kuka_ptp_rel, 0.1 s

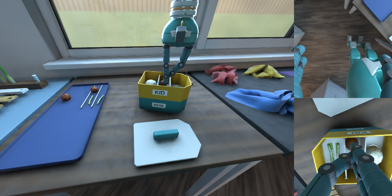R joints 55 96 -53 131 90 -77 18, 320 -341 138, -1 0 -100, 84 55 -1, 0, tips 0 18 142, 12 22 158, -12 22 158. L joints 126 88 -73 121 -50 104 -24, 298 239 424, 0 0 -100, 0 -100 0, 126, tips 0 75 145, 12 -74 147, -12 -74 147. Torso joints 477. Base. Head -46 36. Camera 169 -63 266, 57 -58 -58, -72 -70 0

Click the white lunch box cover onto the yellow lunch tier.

R: PTP_REL {A1 -0.51, A2 -0.77, A3 -0.41, A4 -0.25, A5 -1.09, A6 0.32, A7 0.33}
R: SET_thumb({thumb_x 0.0, thumb_y -0.6, thumb_z 0.9})
